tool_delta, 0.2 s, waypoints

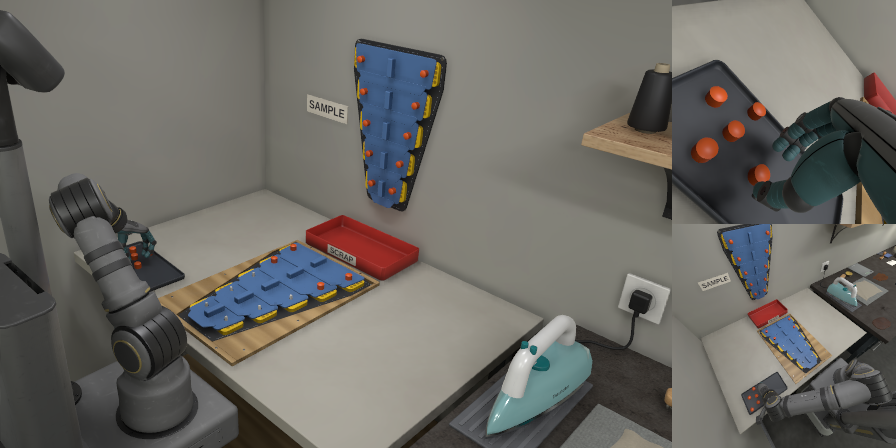R -466 772 1343, 0 100 0, 70 0 71, 32, tips 13 17 105, 18 62 106, 3 62 105. Base. Camera 809, 2 44 90, 100 -4 0

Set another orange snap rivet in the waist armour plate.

R498499516500500500491t500505500i500494500m500495500 B500500500
